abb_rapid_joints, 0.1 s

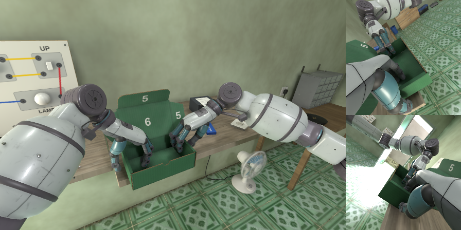R joints 136 42 -73 79 129 -70 -56, 887 -109 856, 8 31 -95, -1 95 31, 13, tips 22 50 151, 30 82 153, 6 83 153. L joints 136 30 -64 73 105 -91 -43, 892 91 848, 2 9 -100, -1 100 9, 65, tips 22 -15 153, 30 -100 155, 6 -102 154. Torso joints 96. Base. Camera 454 161 1250, 79 -40 -46, -44 -90 2
T_ROB_R: MoveAbsJ [136.4,42.3,-73.2,78.8,129.1,-69.9,-56.4], vmax, fine, tool0;
T_ROB_R: g_MoveTo 12.5;
T_ROB_R: Set_thumb [21.6,49.6,151.1];
T_ROB_R: Set_index [30.0,81.8,153.4];
T_ROB_R: Set_middle [5.7,83.3,152.8];
T_ROB_L: MoveAbsJ [135.5,30.4,-64.5,73.3,104.7,-91.2,-43.5], vmax, fine, tool0;
T_ROB_L: g_MoveTo 65.2;
T_ROB_L: Set_thumb [21.6,-15.0,153.0];
T_ROB_L: Set_index [29.9,-99.6,154.8];
T_ROB_L: Set_middle [5.9,-101.6,154.3];
Set_torso [95.7];
Set_base [0.0,0.0,0.0];

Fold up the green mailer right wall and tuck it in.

T_ROB_R: MoveAbsJ [136.4,42.1,-73.1,78.7,129.3,-69.9,-56.4], vmax, fine, tool0;
T_ROB_R: g_MoveTo 0.2;
T_ROB_R: Set_thumb [24.7,73.9,140.0];
T_ROB_R: Set_index [29.7,67.4,148.8];
T_ROB_R: Set_middle [5.8,78.8,151.3];
T_ROB_L: MoveAbsJ [135.4,30.4,-65.0,73.5,104.1,-91.2,-43.4], vmax, fine, tool0;
T_ROB_L: g_MoveTo 68.2;
T_ROB_L: Set_thumb [21.5,-15.3,153.0];
T_ROB_L: Set_index [30.0,-106.1,155.0];
T_ROB_L: Set_middle [5.7,-101.9,154.1];
